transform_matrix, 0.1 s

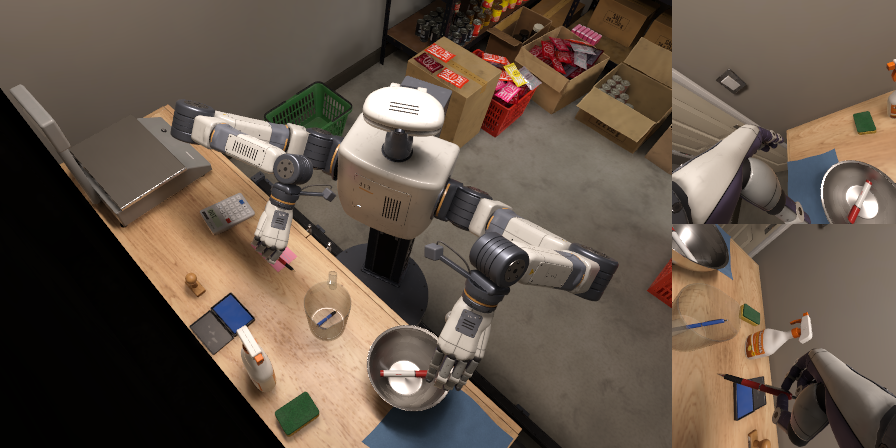R 422 -175 246, 23 -35 -91, 89 45 5, 0, tips 18 35 106, 19 55 108, 7 45 63, -10 43 57, -22 42 52. L 516 280 389, 0 0 -100, -100 0 0, 96, tips 15 12 123, 21 -106 124, 4 -106 125, -13 -107 122, -28 -104 102. Base. Camera 873 216 1270, -49 -23 -84, -45 90 2
right matrix: -0.385 0.893 0.231 0.422 0.823 0.446 -0.352 -0.175 -0.417 0.055 -0.907 0.246; gripper: 0.000; thumb: 0.018 0.035 0.106; index: 0.019 0.055 0.108; middle: 0.007 0.045 0.063; ring: -0.010 0.043 0.057; little: -0.022 0.042 0.052
left matrix: 0.001 -1.000 0.000 0.516 -1.000 -0.001 0.000 0.280 0.000 0.000 -1.000 0.389; gripper: 0.096; thumb: 0.015 0.012 0.123; index: 0.021 -0.106 0.124; middle: 0.004 -0.106 0.125; ring: -0.013 -0.107 0.122; little: -0.028 -0.104 0.102
base: 0.000 0.000 0.000

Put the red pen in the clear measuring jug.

right matrix: -0.427 0.854 0.297 0.428 0.724 0.520 -0.453 -0.133 -0.541 0.022 -0.841 0.269; thumb: 0.018 0.038 0.105; index: 0.019 0.052 0.107; middle: 0.007 0.044 0.066; ring: -0.010 0.042 0.058; little: -0.021 0.041 0.054
left matrix: 0.001 -1.000 0.000 0.516 -1.000 -0.001 -0.001 0.280 0.001 0.000 -1.000 0.389
